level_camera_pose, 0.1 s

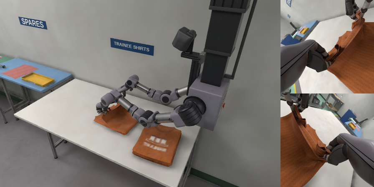R -146 977 1452, -1 100 1, -100 -1 8, 0, tips 15 44 122, 21 59 126, 5 60 125, -11 53 122, -30 55 109. L -263 976 1253, -2 100 1, 55 2 -83, 0, tips 15 -44 122, 21 -58 125, 5 -58 125, -11 -52 122, -29 -53 109. Base. Camera 1900, 1 53 85, 100 -2 0
R464744613499600501400499508000t500500500i500500500m500500500r500500500l500500500 L434744563498600501555502417000t500500500i500500500m500500500r500500500l500500500 B500500500

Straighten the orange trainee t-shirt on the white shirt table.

R461749614499600501400499508000t503523489i499482493m500491496 L432749564498600501556502417000t503476488i499517493m500509496r500499500
